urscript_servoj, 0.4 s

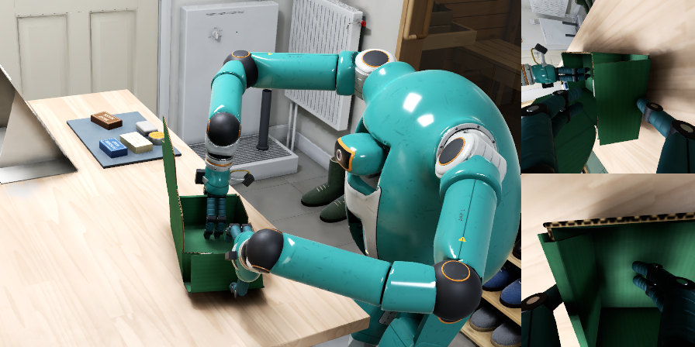R joints 87 43 -76 101 80 -86 -11, 451 -78 21, 8 -5 -100, 3 100 -5, 69, tips 0 -44 144, 12 41 145, -12 43 145. L joints 48 70 -38 100 123 -62 -70, 451 178 83, 3 -80 -60, 8 60 -79, 76, tips 0 50 144, 12 -43 145, -12 -43 145. Torso joints 478. Base. Camera 762 1395 900, -25 -86 -44, -97 24 7
servoj([1.5246, 0.7476, -1.3266, 1.7683, 1.4034, -1.4986, -0.1996]) # right
rq_move(116) # right
set_thumb([0.000, -0.044, 0.144]) # right
set_index([0.012, 0.041, 0.145]) # right
set_middle([-0.012, 0.043, 0.145]) # right
servoj([0.8293, 1.2216, -0.6656, 1.7475, 2.1438, -1.0777, -1.2237]) # left
rq_move(101) # left
set_thumb([0.000, 0.050, 0.144]) # left
set_index([0.012, -0.043, 0.145]) # left
set_middle([-0.012, -0.043, 0.145]) # left
set_torso([0.478])
set_base([0.000, 0.000, 0.0000])

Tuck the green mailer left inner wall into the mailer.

servoj([1.5279, 0.7264, -1.3512, 1.7625, 1.3774, -1.5096, -0.1777]) # right
rq_move(96) # right
set_index([0.012, 0.060, 0.146]) # right
set_middle([-0.012, 0.043, 0.146]) # right
servoj([0.9006, 1.1908, -0.6493, 1.7997, 2.1654, -1.0516, -1.1237]) # left
rq_move(122) # left
set_thumb([0.000, 0.040, 0.144]) # left
set_torso([0.477])
set_base([0.000, 0.000, -0.0006])
